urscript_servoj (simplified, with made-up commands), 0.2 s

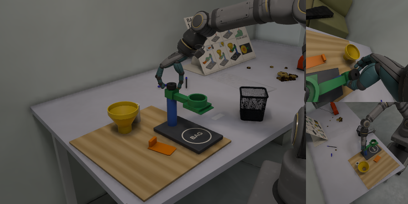R joints 82 35 62 91 -6 45 -47, 498 -209 172, -2 -2 -100, 95 32 -2, 40, tips 13 13 104, 18 65 105, 3 66 106. Torso joints 450. Base. Camera 85 578 532, 47 -77 -43, -86 -51 -5
servoj([1.4239, 0.6152, 1.0797, 1.5967, -0.1061, 0.7784, -0.8222])
rq_move(127)
set_thumb([0.013, 0.013, 0.104])
set_index([0.018, 0.065, 0.105])
set_middle([0.003, 0.066, 0.106])
set_torso([0.450])
set_base([0.000, 0.000, 0.0000])

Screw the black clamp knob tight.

servoj([1.3745, 0.8318, 1.1461, 1.3696, -0.1608, 1.0799, -1.1562])
rq_move(128)
set_thumb([0.013, 0.012, 0.104])
set_base([0.000, 0.000, -0.0001])
